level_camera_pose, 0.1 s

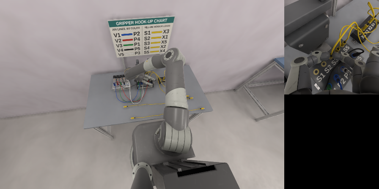R 25 839 724, 46 73 50, 76 -4 -64, 5, tips 0 -17 158, 30 124 158, 0 12 161, -30 124 158. Base. Camera 1762, 0 86 52, 100 0 0
R506710431546573550576496436005t500500500i500500500m500500500r500500500 B500500500

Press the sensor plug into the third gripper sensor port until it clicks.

R506710431546573551576496436000t500513493i500503497m500479487r500503497
